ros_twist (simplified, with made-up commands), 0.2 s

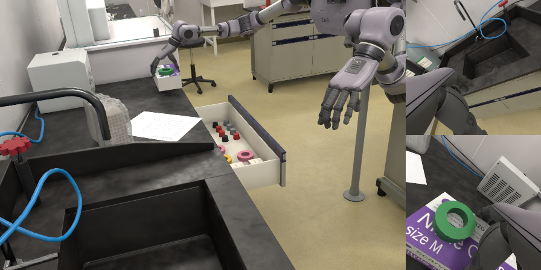R 492 -689 899, 0 0 -100, 94 -34 0, 96, tips 15 -13 122, 27 112 121, 5 111 124, -17 111 120, -39 101 104. L 592 425 1050, 0 0 -100, -100 0 0, 96, tips 15 12 123, 26 -105 124, 5 -106 125, -16 -106 122, -40 -102 103. Base. Camera 1301 954 1437, -46 -77 -44, -83 55 -9

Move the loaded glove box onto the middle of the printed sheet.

right_twist: {linear: {x: 0.035, y: 0.052, z: 0.001}, angular: {x: 0.00, y: 0.01, z: 0.04}}
right_gripper: {position: 0.094}
right_thumb: {thumb_x: 0.000, thumb_y: 0.000, thumb_z: 0.000}
right_index: {index_x: 0.000, index_y: 0.000, index_z: 0.000}
right_middle: {middle_x: 0.000, middle_y: 0.000, middle_z: 0.000}
right_ring: {ring_x: 0.000, ring_y: 0.000, ring_z: 0.000}
right_little: {little_x: 0.000, little_y: 0.000, little_z: 0.000}
left_twist: {linear: {x: 0.000, y: 0.000, z: 0.000}, angular: {x: 0.00, y: 0.00, z: 0.00}}
left_gripper: {position: 0.096}
left_thumb: {thumb_x: 0.000, thumb_y: 0.000, thumb_z: 0.000}
left_index: {index_x: 0.000, index_y: 0.000, index_z: 0.000}
left_middle: {middle_x: 0.000, middle_y: 0.000, middle_z: 0.000}
left_ring: {ring_x: 0.000, ring_y: 0.000, ring_z: 0.000}
left_little: {little_x: 0.000, little_y: 0.000, little_z: 0.000}
cmd_vel: {linear: {x: 0.000, y: 0.000}, angular: {z: 0.00}}
